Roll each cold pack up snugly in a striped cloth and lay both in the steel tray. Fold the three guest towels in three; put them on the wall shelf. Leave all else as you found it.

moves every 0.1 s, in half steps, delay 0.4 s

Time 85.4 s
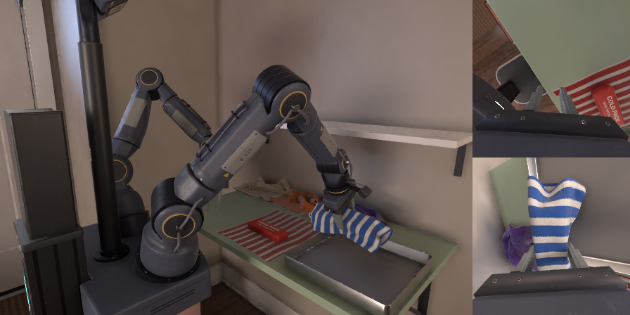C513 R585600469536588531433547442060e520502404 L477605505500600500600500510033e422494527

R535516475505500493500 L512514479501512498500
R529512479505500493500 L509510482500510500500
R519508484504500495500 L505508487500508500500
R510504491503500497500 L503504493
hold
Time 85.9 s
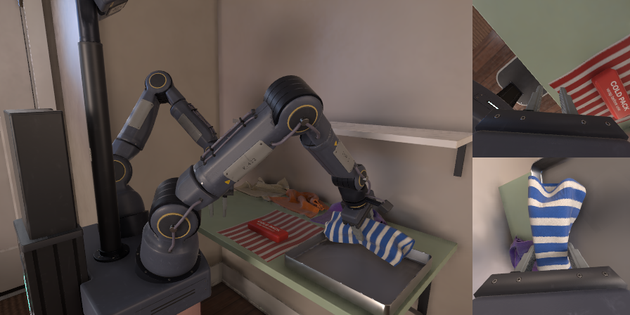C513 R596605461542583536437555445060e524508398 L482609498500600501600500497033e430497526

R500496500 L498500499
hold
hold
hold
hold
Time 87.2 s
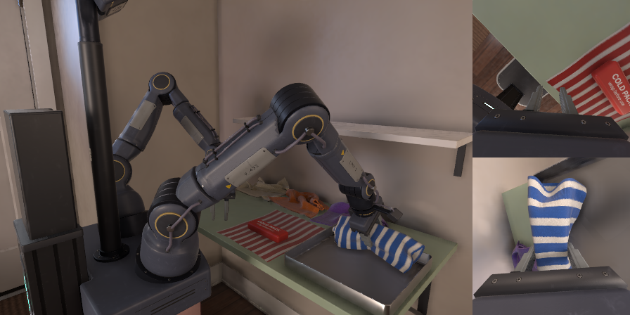C513 R600607458544581538438558447059e527511395 L483610496500600501600500493033e434498525

R500508504
R500510504
R499512502
R495512496
R490510492497500503500
R485506488496500505500
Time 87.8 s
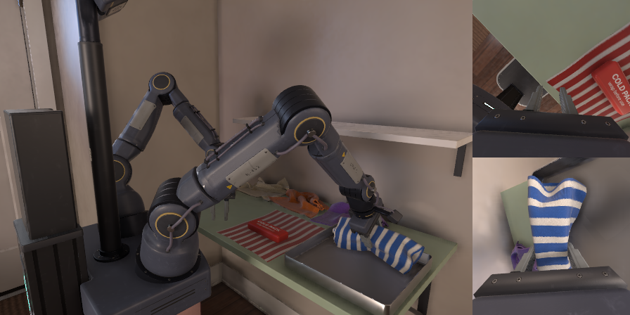C513 R601609459544581538438558447059e528512396 L483610496500600501600500493033e434498525

R483506489496500505500
R483506487493500506500
R485506490493500508500
R486506491492500510500
R488506491489500511500
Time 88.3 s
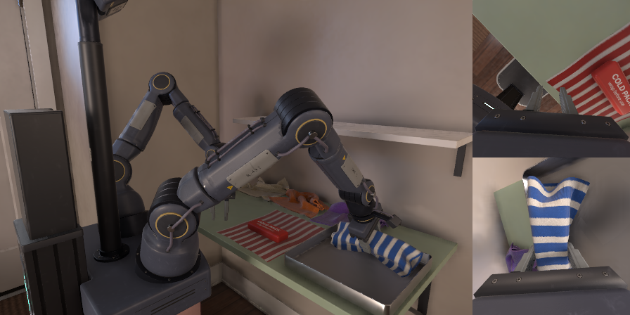C513 R599612457542583537437556446059e529513397 L483610496500600501600500493033e434498525

R490506492489500513500
R489504494488500515500
R488504493488500515500
R489504494489500513500
R489506494487500512500
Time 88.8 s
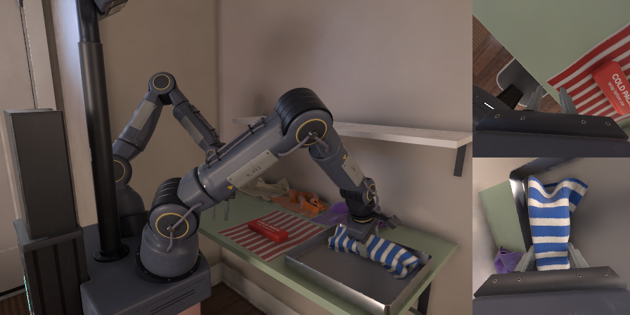C513 R596615455535589530433546442059e529513397 L483610496500600501600500493033e434498525

R491504495487500512500
R491506495488500515500
R492506493488500515500
R493506495489500513500
R493504497489500513500
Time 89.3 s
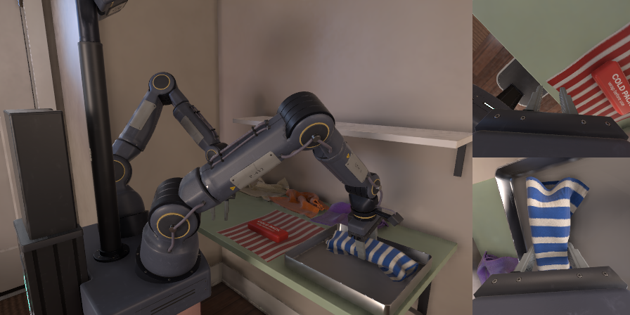C513 R594617453523595519428530437059e531515400 L483610496500600501600500493033e434498525

R491504495489500513500
R491506495486500514500
R493506497489500513500
R494504498490500509500
R494504498493500506500
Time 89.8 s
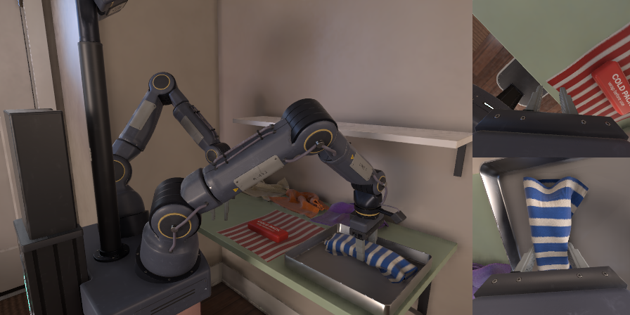C513 R593618452510599509425513435059e534519404 L483610496500600501600500493033e434498525

R496504499496500505500
hold
hold
hold
R498498499
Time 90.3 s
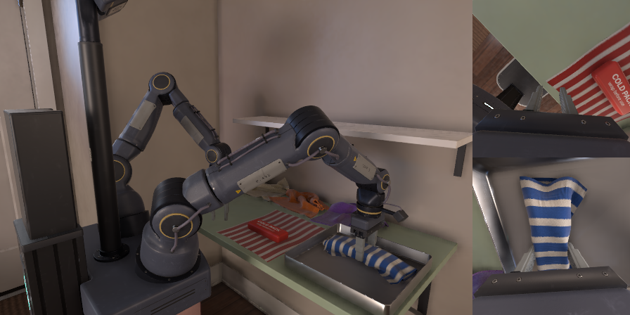C513 R592619451500600501424501435059e536522409 L483610496500600501600500493033e434498525

hold
hold
R498498499500500500500
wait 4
R497498501501500498510
R497498501501500498507
hold
R498498499500500500500
R498498499500500500516
hold
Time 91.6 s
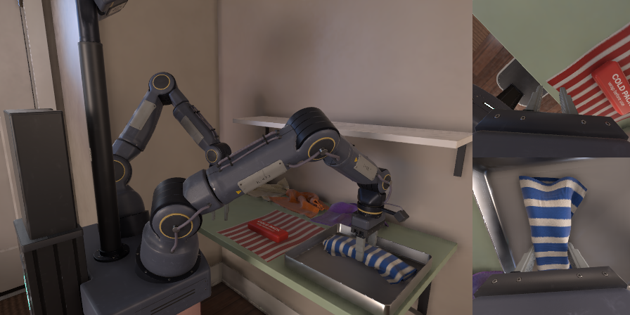C513 R592619451499600500424500435059e537523409 L483610496500600501600500493033e434498525

hold
hold
hold
hold
hold
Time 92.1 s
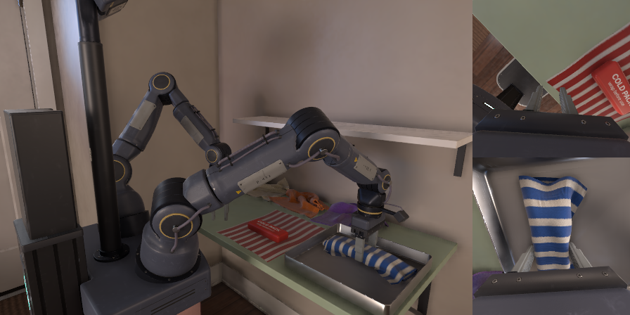C513 R592619451499600500424500435066e537523409 L483610496500600501600500493033e434498525

hold
R498492499
R496486499
R496474499499500497500 L497500501498502499500
R496464500
R497456501
R496454499500498500496
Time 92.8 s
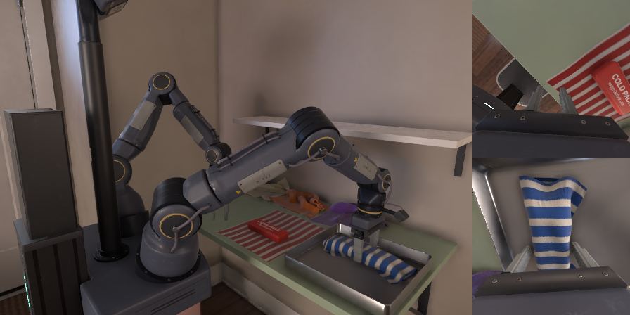C513 R592619451499600500424500435082e537523409 L483610496500600501600500493033e434498525

R489462500500492500500
R478468500500486500494
R460474504500480500500 L498500499
R443476504500476500494
R425480506500474500500
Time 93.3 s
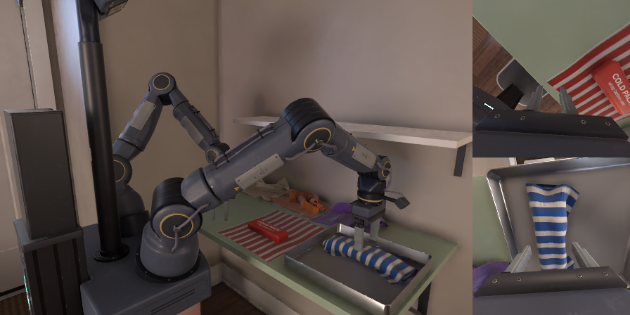C513 R591609451501600500425500434082e534518408 L483610496500600500600500492033e433499526

R412482505500474500494 L498498499
R408486506500476500500
R406488505500476500494
R412494505499476502500 L498500499
R419498504499476502494
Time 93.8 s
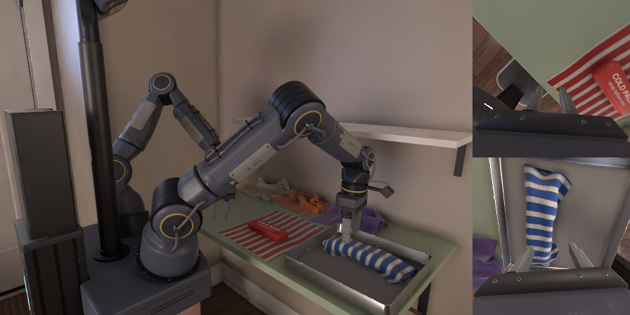C513 R578604452501600500440500420065e527510405 L483610496500600500600500492033e434499526

R420502502500476500500
R418504501500478500494 L498500499
R415508504499478502500
R415512504499478502495
R418514501500478500500 L498500499
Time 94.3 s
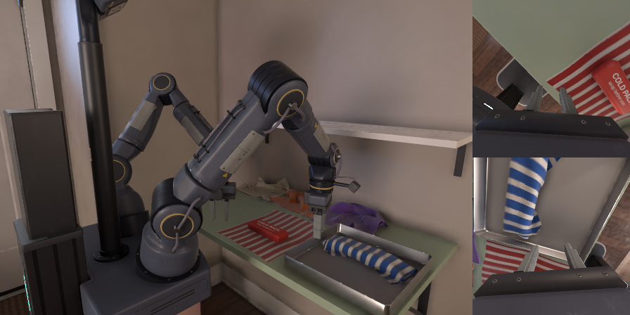C513 R556602453501600500459500409052e517501401 L483611496500600500600500492033e434499526

R423516499500478500495 L498502499
R432518498500478500500
R442522495500478500500 L498504499
R453524493500482500500 L498506499
R464528493499488502500 L498510499
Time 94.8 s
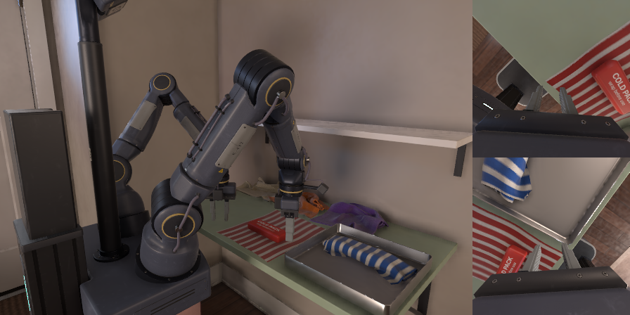C513 R534605453501600500478500403036e511496399 L483611495500600500600500492033e434499526

R477532493 L500516500
R483532494500500500497 L500522500
R489526496 L499520497
R493516497 L497512497
R496506499 L498504499
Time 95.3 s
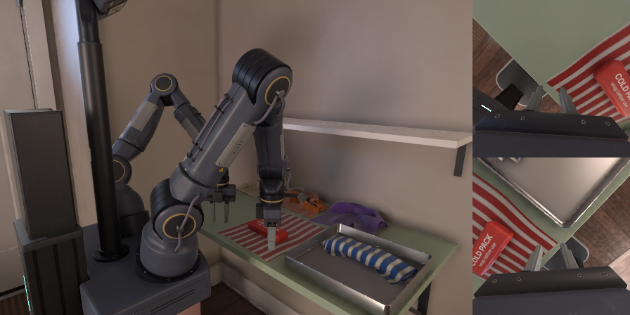C513 R522612452500600499493499400036e510495401 L483613495500600500600500492033e435500526

hold
hold
hold
hold
hold
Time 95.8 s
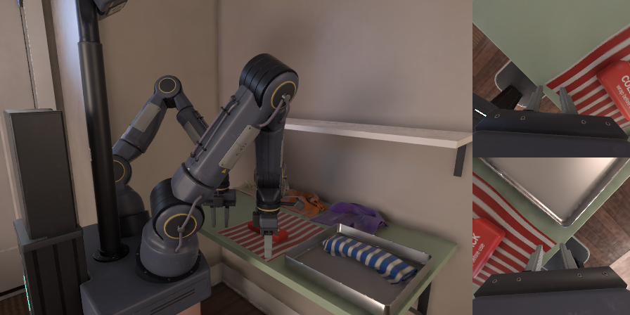C513 R520617451501600500493500400033e513497403 L483617495500600500600500492033e438501525

hold
R501500498
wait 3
R497500501 L498502499
R497504501 L497506501
R498510499 L497510503
R500512500 L495514502
R500514500502500501500 L495518502
R500514500 L495518502
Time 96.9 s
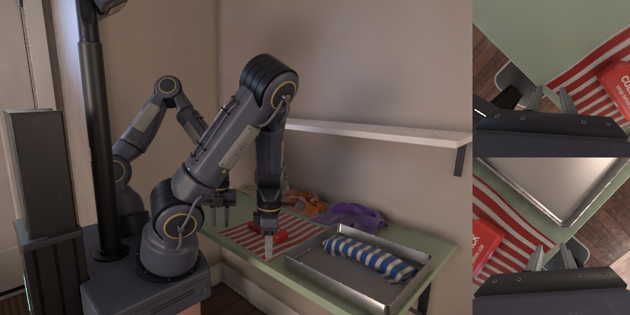C513 R521617451501600500492500400033e513497403 L483617495500600500600500492033e438501525

R498512499 L497512501
R497506501 L497508501
hold
hold
hold
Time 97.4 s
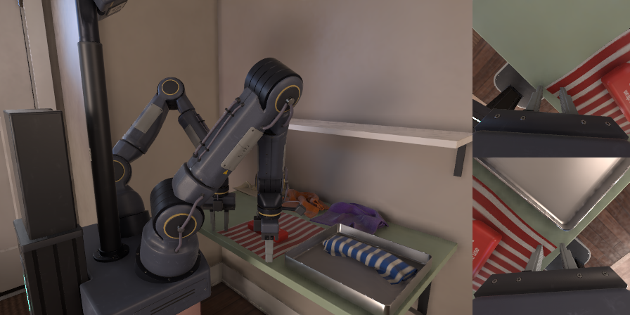C513 R521621451500600500493500400033e516499405 L483621496500600500600500492033e441503526

R498500499 L498500499
R498502499 L498502499
R498502499
R498502499 L498502499
R498504499 L498504499
R498504499
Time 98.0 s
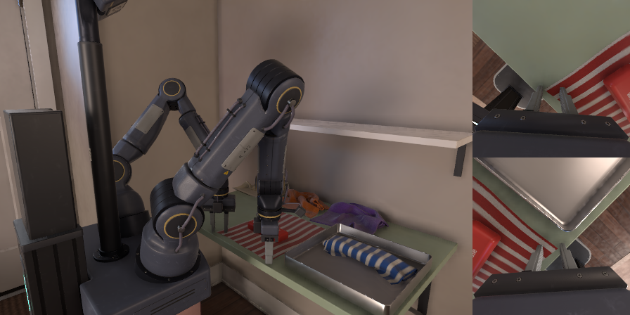C513 R521622451500600500492500400033e517500406 L483622496500600500600500492033e441504526

R499504502500500500495 L498504499500498500495
R499504504 L501504498
R498502506500500500490 L504504500499500502490
R499502504 L504504500
R499502504497500501493 L504502500500500500485
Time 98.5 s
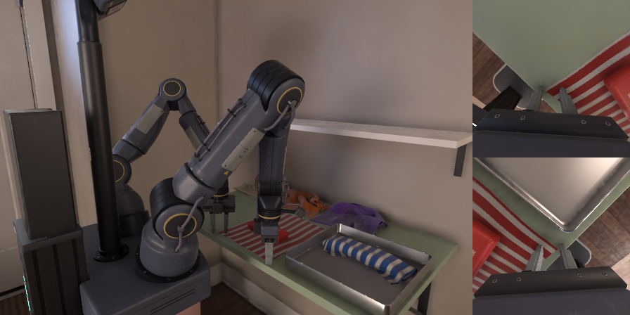C513 R521622451500600501493501400033e517500406 L483622496500600500600500492033e442504525

R500502506 L503502499
R498502506498500499494 L502504501500500500493
R498502506 L503504499
R499502504500500500497 L502504501499500502497
R500502506 L504504500
